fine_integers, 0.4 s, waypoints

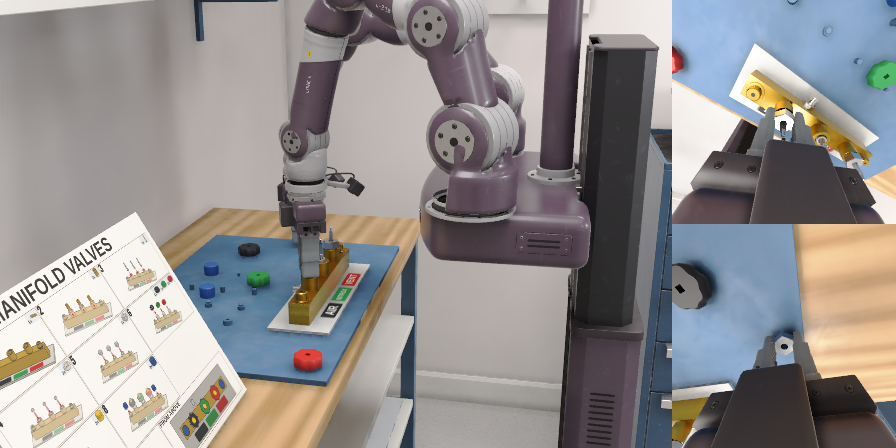R 462 -283 30, 0 0 -100, 1 -100 0, 27. L 343 73 97, 0 0 -100, 42 -91 0, 27. Base. Camera -32 1356 590, 23 -93 -30, -97 -24 -2
46151,-28304,3021,-31373,-85,64,2667,34280,7307,9658,-30681,-6691,30,2664,0,0,0

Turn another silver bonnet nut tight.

46122,-28296,3026,-31385,-89,47,2270,34191,7311,9683,-30463,7598,33,2070,-3,-4,-1
